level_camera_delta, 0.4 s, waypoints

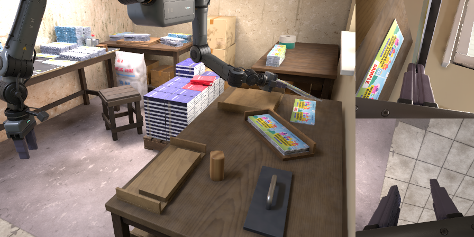R -510 488 805, 0 100 -1, 1 -1 -100, 50. L 549 498 1430, 92 31 23, 30 -95 8, 1. Base. Camera 619, -1 43 90, 100 3 0

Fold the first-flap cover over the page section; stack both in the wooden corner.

R500499499501501500500 L500500499500500501499 B512378499
